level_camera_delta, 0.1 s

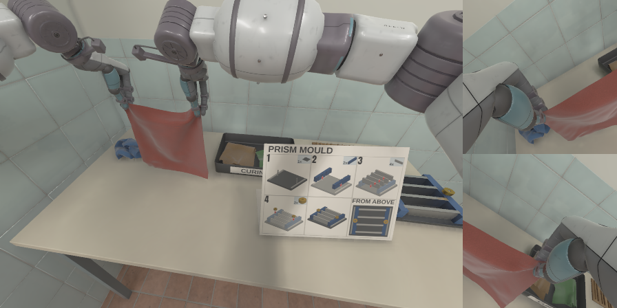R -109 270 543, 0 100 0, 11 0 99, 0, tips 22 53 153, 30 66 156, 6 61 154. L -348 257 569, 0 100 0, -10 0 -99, 0, tips 20 -53 153, 29 -65 156, 5 -62 154. Base. Head 6 40. Camera 590, 0 64 77, 100 0 0

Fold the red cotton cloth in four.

R496503518t503528488i498479491m501494496 L493503519t505473488i499522490m501507496 B500500500
